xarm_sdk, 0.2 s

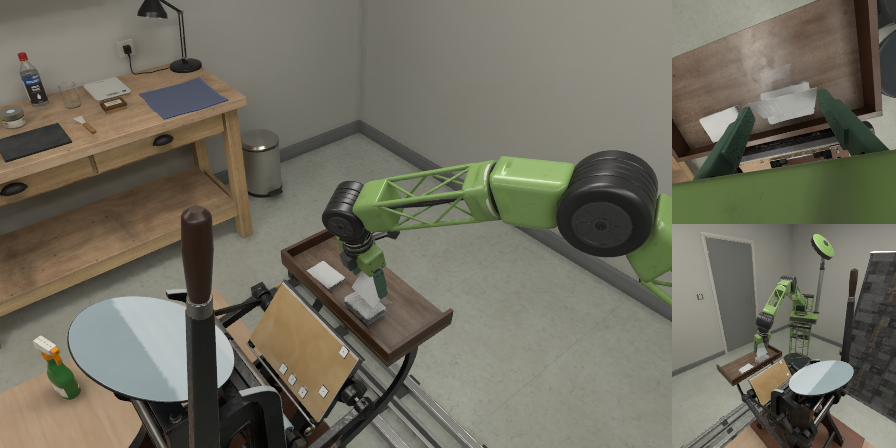R 1064 -120 1134, -13 -23 -97, -87 49 0, 84. Base. Camera 751 706 2006, 34 -70 -62, -90 -43 0
arm.set_servo_cartesian([1063.6, -120.0, 1133.7, 180.0, -15.0, -119.2])
arm.set_gripper_position(689)
base.move(0.0, 0.0, 0.0)

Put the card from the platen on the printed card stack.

arm.set_servo_cartesian([1069.9, -108.3, 1117.8, 179.8, -13.6, -118.6])
arm.set_gripper_position(672)
base.move(0.0, -0.1, 0.0)
